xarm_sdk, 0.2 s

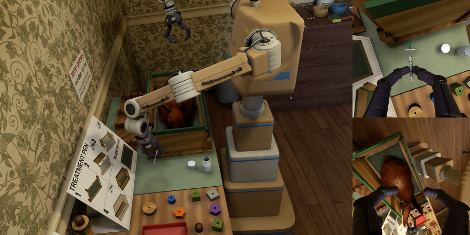R 341 -236 391, -21 18 -96, -89 36 26, 49, tips 0 -33 131, 0 33 132. L 469 301 115, -12 -26 -96, -98 20 7, 3, tips 0 9 146, 0 -10 146. Base. Camera 245 1166 984, 10 -79 -61, -99 -3 -12
right.set_servo_cartesian([340.9, -236.2, 391.3, 164.6, 4.7, -113.4])
right.set_gripper_position(333)
right.move_thumb(0.0, -33.2, 131.2)
right.move_index(0.0, 32.8, 131.9)
left.set_servo_cartesian([468.9, 301.4, 114.9, 175.7, -16.3, -100.4])
left.set_gripper_position(17)
left.move_thumb(0.0, 9.4, 145.9)
left.move_index(0.0, -9.7, 146.0)
base.move(0.0, 0.0, 0.0)

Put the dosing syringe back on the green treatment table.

right.set_servo_cartesian([334.0, -248.9, 388.9, 173.3, 3.2, -98.5])
right.set_gripper_position(334)
right.move_thumb(0.0, -33.6, 131.2)
left.set_servo_cartesian([471.1, 312.6, 72.1, 179.2, -4.5, -104.1])
left.set_gripper_position(0)
left.move_thumb(0.0, 3.3, 143.4)
left.move_index(0.0, -1.4, 142.6)
base.move(0.1, -0.1, 0.0)
